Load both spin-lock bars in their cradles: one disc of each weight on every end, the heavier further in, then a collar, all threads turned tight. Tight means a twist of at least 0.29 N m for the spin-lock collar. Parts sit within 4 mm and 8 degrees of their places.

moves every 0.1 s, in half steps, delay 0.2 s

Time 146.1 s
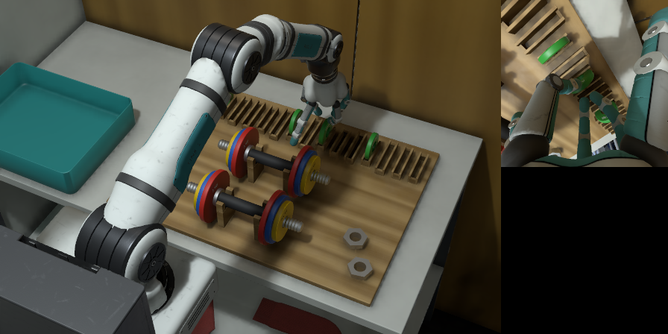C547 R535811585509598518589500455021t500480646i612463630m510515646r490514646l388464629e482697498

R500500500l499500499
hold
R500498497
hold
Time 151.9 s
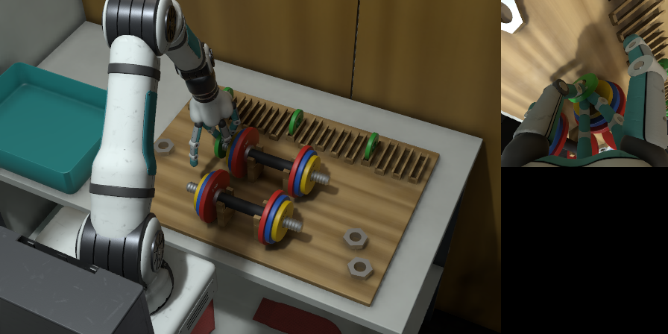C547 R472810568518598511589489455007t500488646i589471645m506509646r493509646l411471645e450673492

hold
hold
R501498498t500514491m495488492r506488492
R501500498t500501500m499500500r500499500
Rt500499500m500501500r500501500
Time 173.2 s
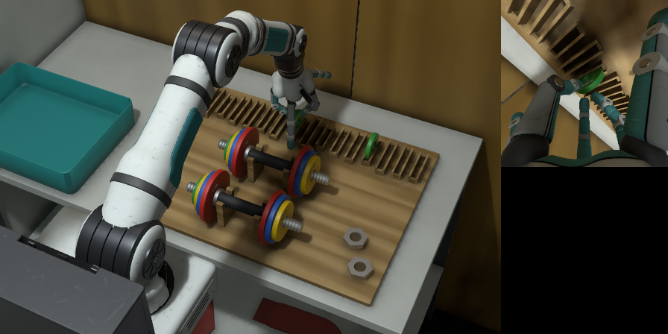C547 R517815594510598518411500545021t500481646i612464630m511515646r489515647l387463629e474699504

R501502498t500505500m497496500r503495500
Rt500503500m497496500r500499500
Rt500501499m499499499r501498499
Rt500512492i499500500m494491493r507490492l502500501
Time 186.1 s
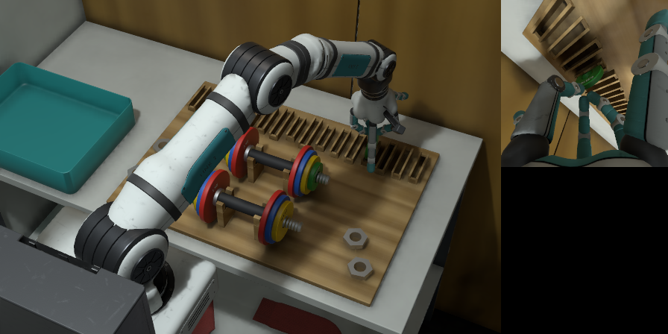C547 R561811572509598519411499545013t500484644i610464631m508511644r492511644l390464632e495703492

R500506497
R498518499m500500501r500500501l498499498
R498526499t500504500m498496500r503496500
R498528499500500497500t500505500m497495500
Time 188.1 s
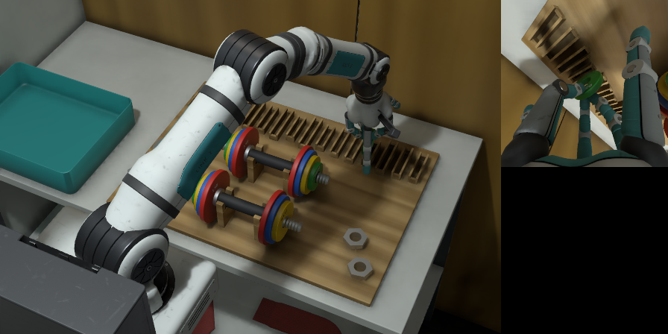C547 R557808564510598519411501545007t500488645i597468642m506509646r494509646l404469642e493695489

R443496405
R445498403
R445498403l502501501
R445496403496500502500
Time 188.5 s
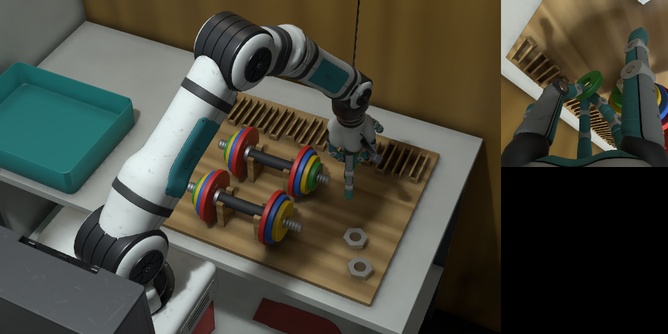C547 R544807544509598518411500545007t500488645i596469643m506509646r494509645l407470644e487679479

R445496403
R445498403497500503500
R443500405497500503500m487478482l502500500
R447500413
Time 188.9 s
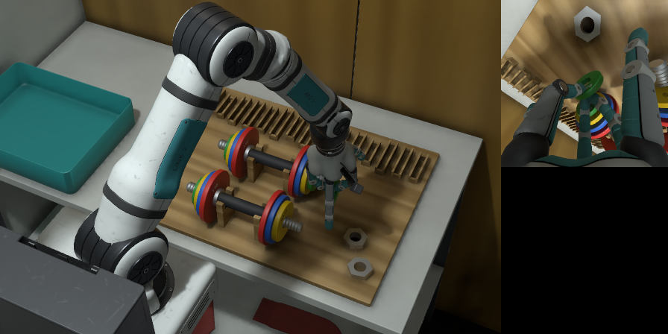C547 R532807523508598517411500545007t500489645i596469643m506509646r494509645l409471644e481668469

R454502424
R467504445
R481504466
R490502484
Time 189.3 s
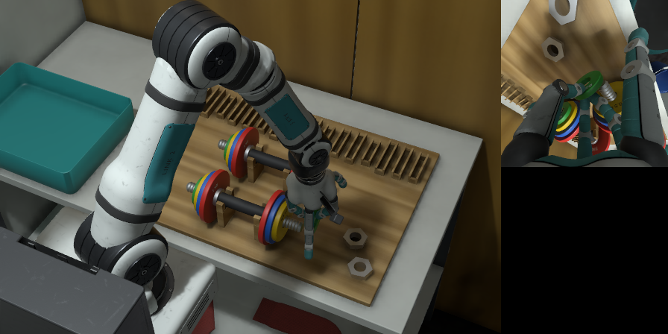C547 R522808507508598516411500545007t500488645i596469643m506509646r494509645l411471645e475661461

R495502491
R498500496499500502500
hold
hold
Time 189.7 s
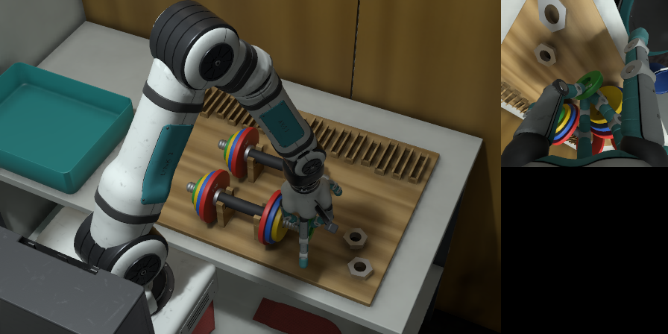C547 R519809502507599516411499545007t500488645i596469643m506509646r494509645l411471644e474660459

R492498501
R486498504r512479484l500500501
R483496505
R485496506
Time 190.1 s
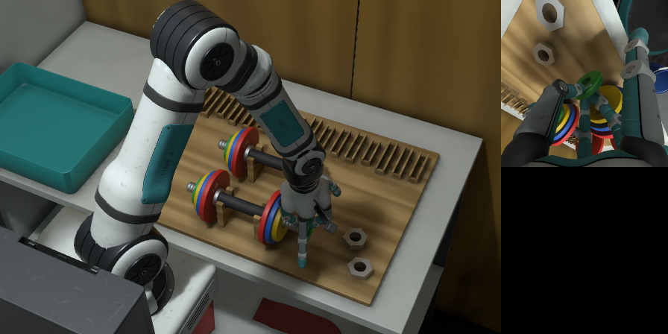C547 R518810502507599515411499545007t500488645i596469643m506509646r494509645l411471644e474660459

R486498504502500501500
R490498502502500504500
R492498501505500509500
R494498501507500513500
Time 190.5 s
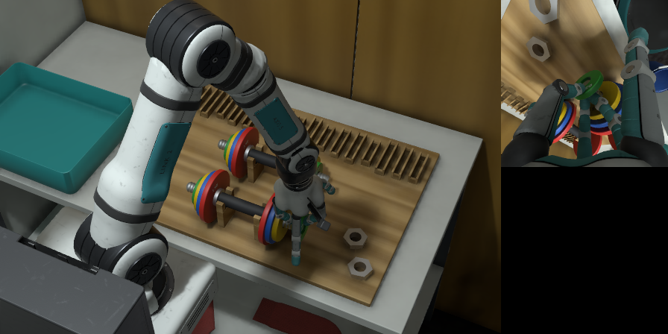C547 R515810504506599516411498545007t500488645i596469643m506509646r494509646l410471645e473660460

R497498500507500513500
R498496499505500509500
R498496499
R498496499502500501500
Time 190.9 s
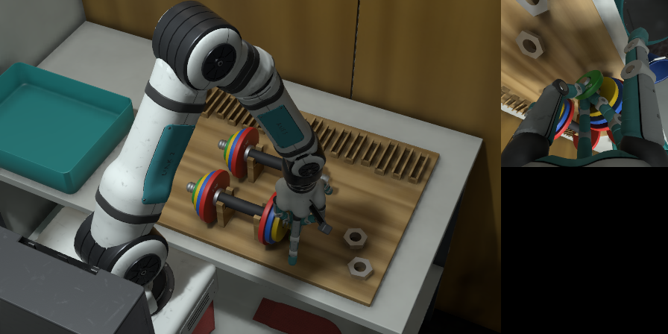C547 R514810504498598519411490545007t500488645i596469643m506509646r494509646l411471645e475660460

hold
hold
R498500499t500520487i503499498m490483487r509484488
Rt500507496i501500499m496494496r503494496
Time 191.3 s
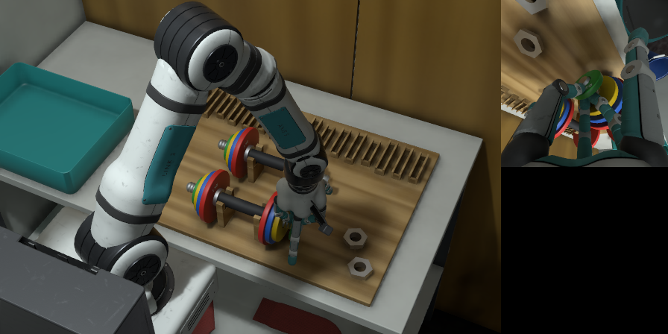C547 R514810505496598521411487545007t500488645i596469643m506509646r494509646l411471645e476661459

R497500497t500499500i501500500m500501500r500501500
Rm500501500
R497494497m501501500r500501500
R498490499t500500499r500500499
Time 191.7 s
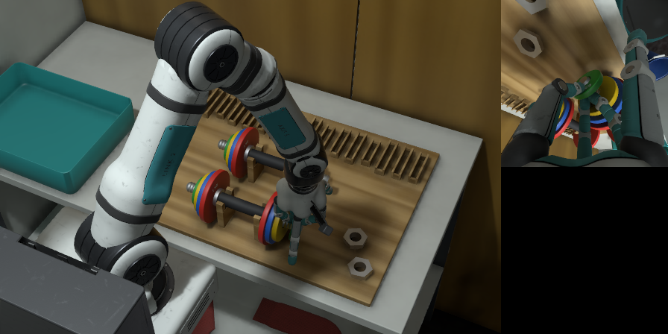C547 R514810505496598521411487545010t500486646i595469643m507509646r493510646l411471645e476661459

R498486499t500498499i502499499m502504499r498502499l497499498
R500484497t500493500i507498495m505508500r495506500l490497495
R500482497t500488500i509497494m508512500r492509501l487496492
R500482497t500488501i509497493m507511501r492510501l488496492
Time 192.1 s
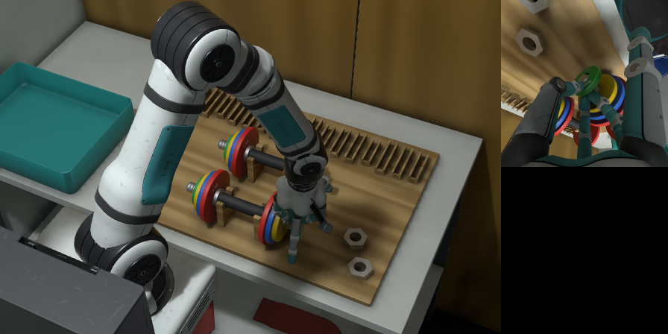C547 R514808505496598521411487545014t500484646i598468641m509511646r492512645l409470645e475660458

R498482499t500489501i506498495m507509501r493510501l493498495
R498484499t500490500i506498495m506508500r493509500l493498495
R500484497t500490500i506498494m507511500r493509500l488496490
R500484497t500489500m507511500r493510500l492497493
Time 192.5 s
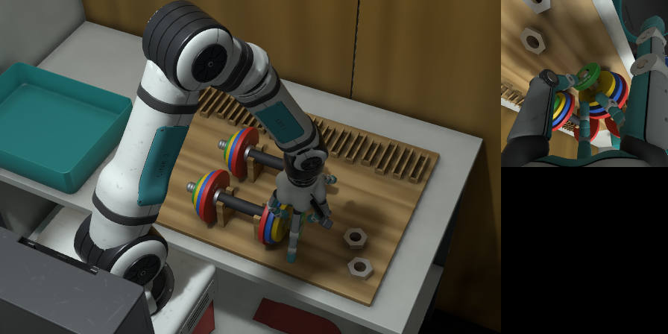C547 R514804505497598521412487545043t500469647i606465635m517523646r483523647l397466638e472658457

R500482497t500489500i503499497m507510500r493510500
R498482499t500489500i502499498m507509500r493510500l498500498
R497484500t500489500m507509500r493509500l499500499
R496486502t500491500i504499496m506508500r494508500l499500499
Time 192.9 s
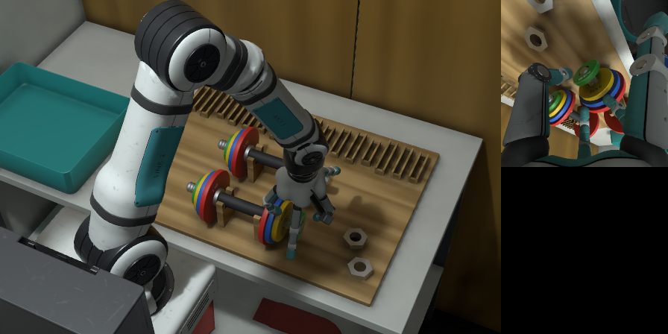C547 R514801504497598521412487545071t500455647i609464632m525535646r475535647l388463630e470657455

R493488502500500503500t500495500l497499497
R489492504502500504500
R486496504502500504500i503499498
R486500504502500504500
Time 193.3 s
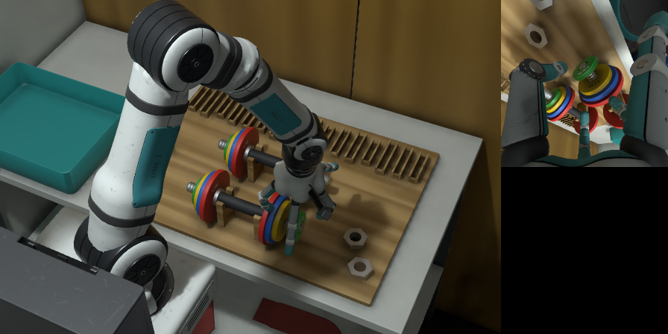C547 R513798505495598521412486545092t500446647i610464632m532544646r469543647l389464631e468656454

R486500504502500504500i502499498
R486500504502500504500
R486500504503500503500
R486502504503500503500
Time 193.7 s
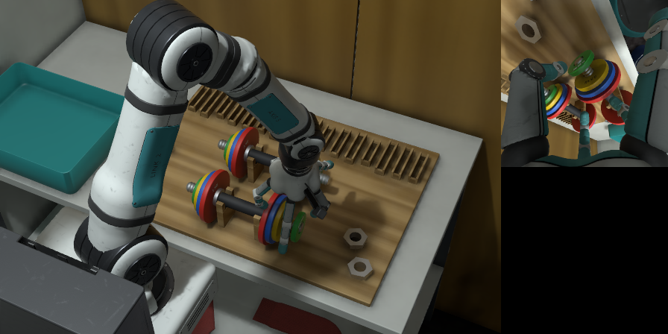C547 R510798507493597522412483545093t500445647i612463629m532544646r468544647l388464630e468656454

R487506503502500504500
R490514502502500504500
R494530501
R494544501
